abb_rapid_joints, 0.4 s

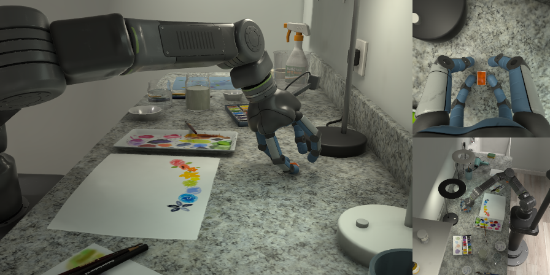R joints 49 64 91 102 97 -62 -5, 609 108 23, 48 15 -87, -37 -86 -35, 40, tips 0 -28 146, 28 0 146, 1 28 146, -28 0 146. Camera 502 -658 322, -8 94 -32, 100 9 -1
MoveAbsJ [49.2,63.9,91.1,102.1,96.8,-61.6,-4.6], vmax, fine, tool0;
g_MoveTo 40.0;
Set_thumb [0.0,-28.2,146.5];
Set_index [27.9,0.0,146.3];
Set_middle [0.7,27.8,146.4];
Set_ring [-28.0,-0.4,146.2];

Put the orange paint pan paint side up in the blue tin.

MoveAbsJ [49.2,64.1,90.8,102.3,96.5,-61.3,-4.3], vmax, fine, tool0;
g_MoveTo 30.5;
Set_thumb [0.0,-23.2,146.5];
Set_index [23.9,0.0,146.3];
Set_middle [0.1,23.1,146.1];
Set_ring [-24.3,0.0,146.8];
